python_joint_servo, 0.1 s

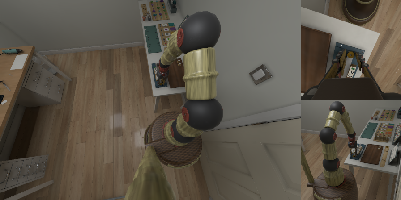R joints 6 9 40 104 0 27 162, 492 -44 47, 0 0 -100, -22 97 0, 34. Torso joints 207. Base. Camera 32 177 873, 36 -9 -93, -25 -97 0
arm.servo_j([0.097, 0.160, 0.694, 1.810, -0.001, 0.469, 2.821])
arm.gripper.move(0.034)
torso.move(0.207)
base.move(0.000, 0.000, 0.000)

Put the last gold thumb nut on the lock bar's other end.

arm.servo_j([0.098, 0.156, 0.691, 1.811, -0.001, 0.474, 2.820])
